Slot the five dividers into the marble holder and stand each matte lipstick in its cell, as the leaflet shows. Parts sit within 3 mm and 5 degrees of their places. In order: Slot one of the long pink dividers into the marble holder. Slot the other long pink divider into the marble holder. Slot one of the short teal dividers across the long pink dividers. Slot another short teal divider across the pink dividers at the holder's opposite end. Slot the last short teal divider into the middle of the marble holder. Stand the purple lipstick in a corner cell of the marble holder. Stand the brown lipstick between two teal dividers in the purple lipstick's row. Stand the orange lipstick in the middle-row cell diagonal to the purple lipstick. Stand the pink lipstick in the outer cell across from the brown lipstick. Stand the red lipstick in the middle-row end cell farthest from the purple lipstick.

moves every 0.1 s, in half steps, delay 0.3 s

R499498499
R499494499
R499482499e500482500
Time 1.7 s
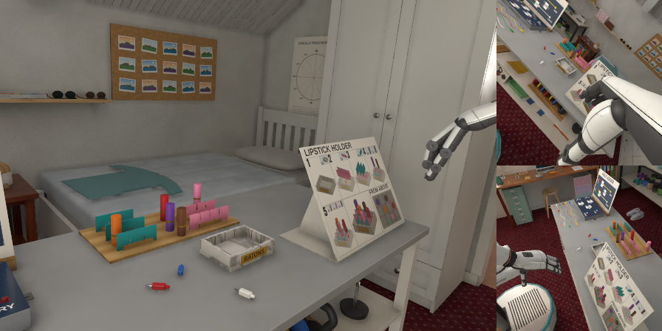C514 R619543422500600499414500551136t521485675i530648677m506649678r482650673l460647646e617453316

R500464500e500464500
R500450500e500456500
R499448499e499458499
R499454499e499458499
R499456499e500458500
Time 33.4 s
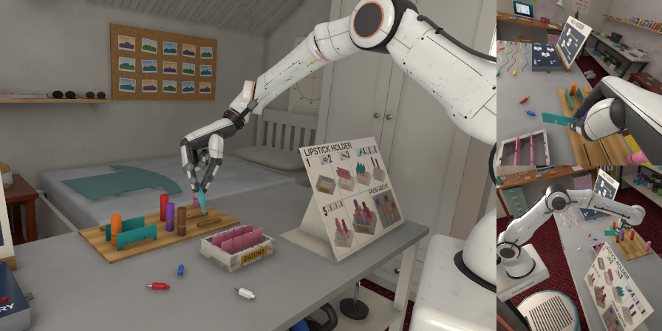C514 R473571470501593464401497489000t522556676i525574679m509564589r486560580l469559572e563471427

R567534483499458499500t502514495r500501499
R543546488497474497500
R518542495
R506528497497496497500
R503514497
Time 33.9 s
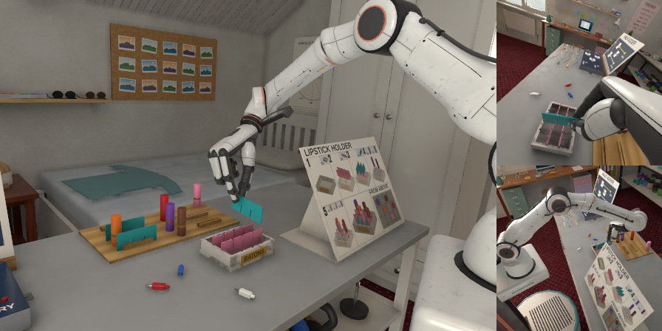C514 R499575464516595471420495440000t522556676i525574679m509564589r486561580l469559572e566472430

hold
R501498499501500499500
hold
hold
R501500499500502500500
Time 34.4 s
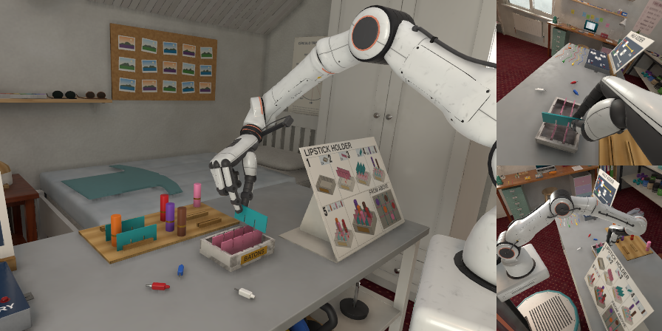C514 R501580464518594470422496438000t522556676i525574679m509564589r486561579l469559572e565476432

R501500501499506501500
R501500501499508501500
R503500500499508501500
R501502499499506501500
R503502500
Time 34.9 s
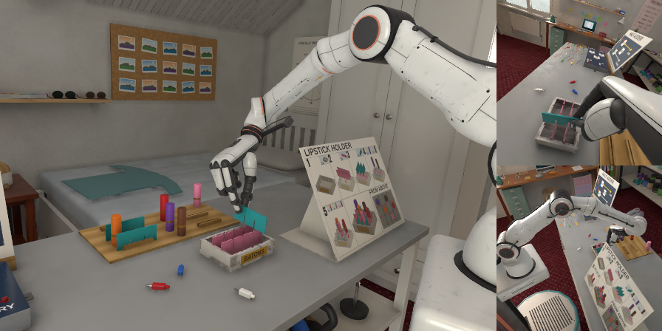C514 R501581464517594470420496440000t522556676i525574679m509564589r486561579l469559572e565476432

R501504499
R501508499t503515495
R501510499
R501508499
R501508499
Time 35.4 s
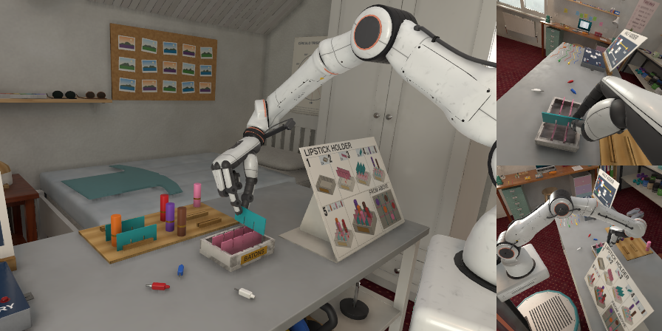C514 R501582464516594468418495443000t522556676i525574679m509564589r486561579l469559572e566476432

R500510500
R500510500
R501510499
R501508499
R501508499
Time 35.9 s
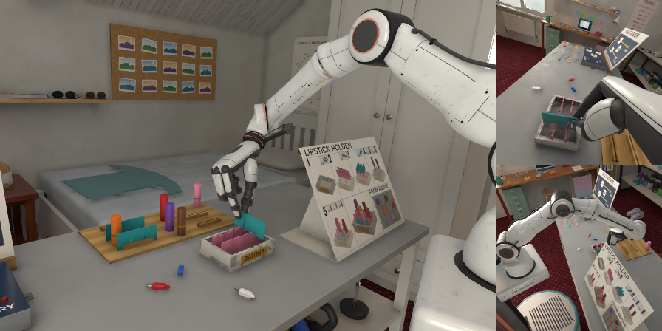C514 R501585464516594468418495443000t522556676i525574679m509564589r486561579l469559572e566477433

R503506497
R504504496
R504502496
R503504497
R501508499
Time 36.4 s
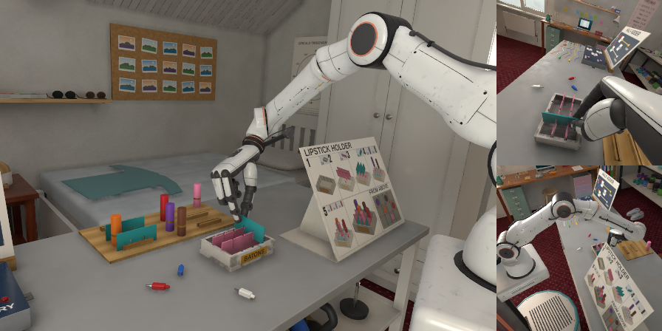C514 R501587464516594468418495443000t522556676i525574679m509564589r486561579l469559572e565479434

R501512499499500499500
R500512500497500497500
R500512500496500496500
R499512499496500496500
R499512499496500496500
